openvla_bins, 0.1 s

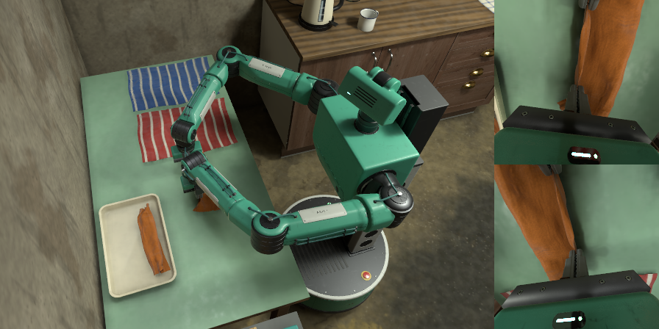R -229 10 1625, -1 61 79, -96 22 -19, 2. L -181 114 1547, -2 56 83, 96 -22 18, 2. Base. Camera 2139, 2 -60 -80

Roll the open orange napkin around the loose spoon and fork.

128 128 128 128 128 128 0 128 128 128 128 128 128 4 128 128 128
